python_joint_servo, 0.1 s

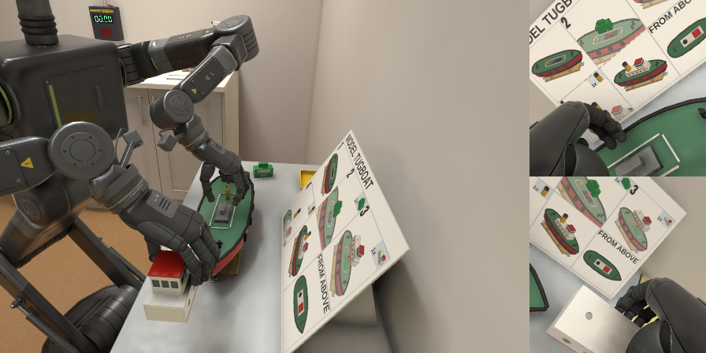R joints 93 62 -86 116 68 -64 40, 488 -225 175, 0 0 -100, 95 31 0, 51, tips 15 12 124, 21 78 125, 4 78 125, -13 78 121, -27 77 110. L joints 110 15 -110 116 65 -87 122, 428 23 134, 0 0 -100, -95 -32 0, 40, tips 15 -19 124, 24 -75 126, 7 -74 126, -10 -40 66, -22 -39 60. Torso joints 274. Base. Camera 734 -538 552, -30 82 -49, 93 37 3
right.servo_j([1.622, 1.082, -1.502, 2.023, 1.192, -1.115, 0.704])
right.gripper.move(0.051)
right.move_thumb(0.015, 0.012, 0.124)
right.move_index(0.021, 0.078, 0.125)
right.move_middle(0.004, 0.078, 0.125)
right.move_ring(-0.013, 0.078, 0.121)
right.move_little(-0.027, 0.077, 0.110)
left.servo_j([1.912, 0.260, -1.928, 2.025, 1.131, -1.520, 2.136])
left.gripper.move(0.040)
left.move_thumb(0.015, -0.019, 0.124)
left.move_index(0.024, -0.075, 0.126)
left.move_middle(0.007, -0.074, 0.126)
left.move_ring(-0.010, -0.040, 0.066)
left.move_little(-0.022, -0.039, 0.060)
torso.move(0.274)
base.move(0.000, 0.000, 0.000)

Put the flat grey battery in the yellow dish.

right.servo_j([1.623, 1.078, -1.501, 2.025, 1.190, -1.119, 0.709])
right.gripper.move(0.036)
right.move_thumb(0.015, 0.032, 0.122)
right.move_index(0.021, 0.067, 0.123)
right.move_middle(0.004, 0.072, 0.124)
right.move_ring(-0.012, 0.076, 0.121)
left.servo_j([1.913, 0.266, -1.929, 2.031, 1.129, -1.520, 2.136])
left.move_ring(-0.010, -0.041, 0.066)
left.move_little(-0.021, -0.039, 0.060)
